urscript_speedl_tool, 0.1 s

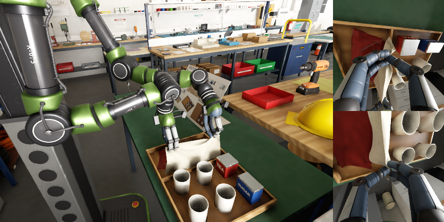R -2 444 531, 14 93 -35, 37 -37 -85, 0, tips 0 -5 141, 12 6 144, -12 6 144. L 177 445 603, 10 97 -22, 38 -24 -89, 0, tips 0 4 141, 12 -7 144, -12 -5 144. Base. Camera 579, -2 47 88, 100 4 0

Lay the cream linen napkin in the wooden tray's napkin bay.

speedl(in_tool([0.001, -0.019, 0.024, -0.14, 0.00, 0.00]), a=5) # right
rq_move(255) # right
set_thumb([0.000, 0.000, 0.000]) # right
set_index([0.000, 0.000, 0.000]) # right
set_middle([0.000, 0.000, 0.000]) # right
speedl(in_tool([0.002, -0.014, 0.019, -0.06, 0.00, 0.00]), a=5) # left
rq_move(255) # left
set_thumb([0.000, 0.000, 0.000]) # left
set_index([0.000, 0.000, 0.000]) # left
set_middle([0.000, 0.000, 0.000]) # left
set_base([0.000, 0.000, 0.00])
